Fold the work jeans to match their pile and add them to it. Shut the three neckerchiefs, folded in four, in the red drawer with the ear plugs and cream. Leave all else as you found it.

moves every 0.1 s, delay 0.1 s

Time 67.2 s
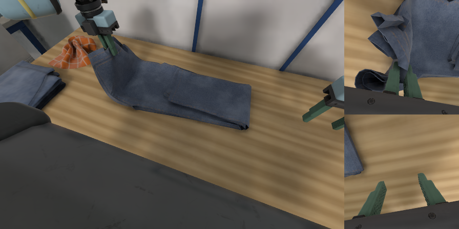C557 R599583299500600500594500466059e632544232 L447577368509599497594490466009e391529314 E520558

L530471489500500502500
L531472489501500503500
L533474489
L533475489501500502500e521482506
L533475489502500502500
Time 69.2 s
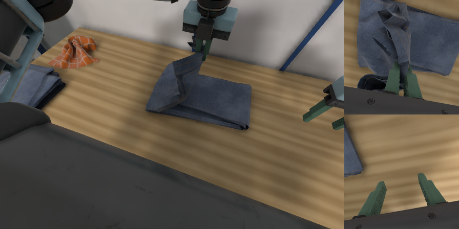C557 R599583299500600500594500466059e633544232 L524569344500600510594503466008e448517324 E520558

L532526490
L532527490501500499500
L532527489
L531528489501500499500
L530529490501500499500
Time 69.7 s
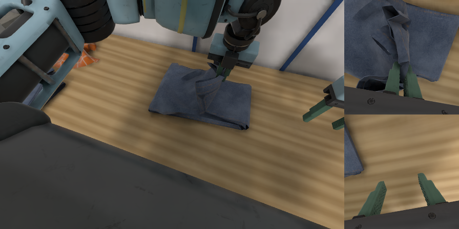C557 R599583299500600500594500466059e632544232 L541585339501599511594502466009e465525322 E520558

L529530490501500498500
L529530490
L528529490501500498500
L524526491
L519522493501500499500
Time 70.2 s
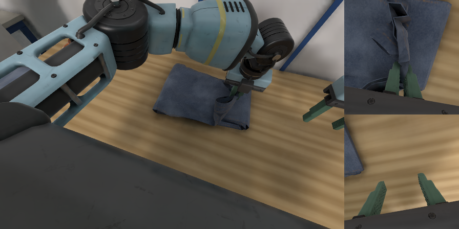C557 R599583299500600500594500466059e632544232 L556601334504599512594501466009e479535316 E520558

L515517495
L510512497
L505505498
L502501499
hold
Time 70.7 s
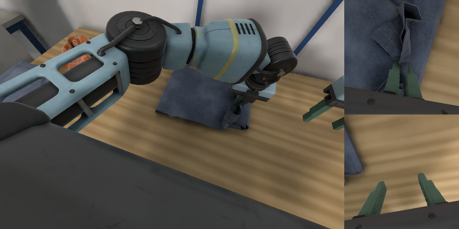C557 R599583299500600500594500466059e633544232 L561606332504599513594501466009e484539313 E520558

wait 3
L500500500
hold
L504500499500500499540
L512500496500500497540
L517498493499500497540
L514493494498500497540
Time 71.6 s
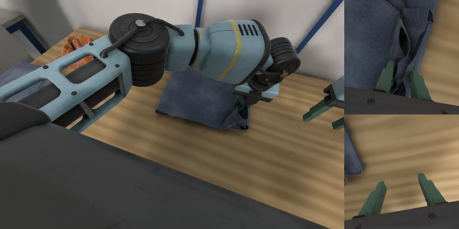C557 R599583299500600500594500466059e632544232 L565606331507599512594497466042e487540311 E520558

L508487497498500497540
L503482500499500499529
L500480501
L500480500
L499480500
